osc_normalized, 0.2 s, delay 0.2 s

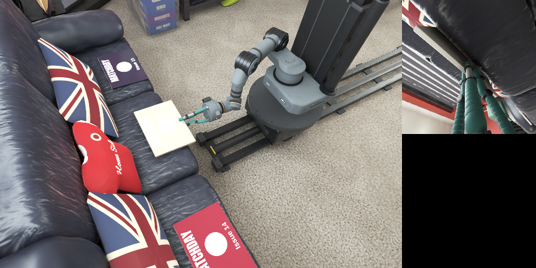R 662 -24 414, 100 -1 9, 9 0 -100, 20. Base. Camera 933 666 1443, -26 -48 -84, -88 47 1

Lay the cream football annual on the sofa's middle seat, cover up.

[0.000, -0.001, -0.028, 0.000, 0.000, 0.000, 0.99, 0.000, 0.000, 0.000]
